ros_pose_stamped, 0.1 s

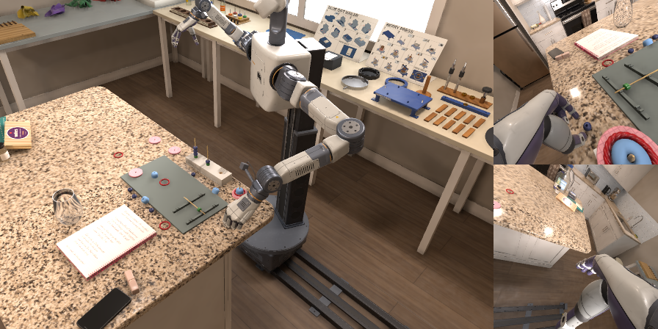R 338 -525 261, 0 0 -100, 100 0 0, 96, tips 15 -12 123, 21 106 124, 4 106 125, -13 107 122, -28 104 102. L 423 572 40, 10 -24 -97, -92 -40 0, 16, tips 15 -25 125, 15 -69 126, 7 -44 74, -10 -40 66, -21 -39 59. Base. Camera 717 1505 1072, -27 -74 -62, -95 32 3
right_pose: {position: {x: 0.3382, y: -0.5255, z: 0.2609}, orientation: {x: -0.707, y: -0.707, z: 0.000, w: 0.000}}
right_gripper: {position: 0.0960}
right_thumb: {thumb_x: 0.0149, thumb_y: -0.0120, thumb_z: 0.1231}
right_index: {index_x: 0.0211, index_y: 0.1056, index_z: 0.1242}
right_middle: {middle_x: 0.0039, middle_y: 0.1063, middle_z: 0.1253}
right_ring: {ring_x: -0.0125, ring_y: 0.1067, ring_z: 0.1216}
right_little: {little_x: -0.0281, little_y: 0.1043, little_z: 0.1022}
left_pose: {position: {x: 0.4225, y: 0.5721, z: 0.0397}, orientation: {x: 0.829, y: -0.543, z: 0.109, w: 0.073}}
left_gripper: {position: 0.0163}
left_thumb: {thumb_x: 0.0148, thumb_y: -0.0250, thumb_z: 0.1246}
left_index: {index_x: 0.0155, index_y: -0.0687, index_z: 0.1258}
left_middle: {middle_x: 0.0066, middle_y: -0.0440, middle_z: 0.0738}
left_ring: {ring_x: -0.0100, ring_y: -0.0398, ring_z: 0.0663}
left_little: {little_x: -0.0211, little_y: -0.0395, little_z: 0.0595}
base: {forward: 0.0000, left: 0.0000, turn_left: 0.000}

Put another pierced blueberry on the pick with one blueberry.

right_pose: {position: {x: 0.3384, y: -0.5254, z: 0.2609}, orientation: {x: -0.707, y: -0.707, z: 0.000, w: 0.000}}
left_pose: {position: {x: 0.4246, y: 0.5699, z: 0.0402}, orientation: {x: 0.798, y: -0.588, z: 0.105, w: 0.079}}
left_thumb: {thumb_x: 0.0151, thumb_y: -0.0255, thumb_z: 0.1247}
left_index: {index_x: 0.0154, index_y: -0.0681, index_z: 0.1257}
left_middle: {middle_x: 0.0065, middle_y: -0.0441, middle_z: 0.0734}
left_ring: {ring_x: -0.0100, ring_y: -0.0398, ring_z: 0.0662}
left_little: {little_x: -0.0208, little_y: -0.0395, little_z: 0.0597}
base: {forward: 0.0000, left: 0.0001, turn_left: 0.000}
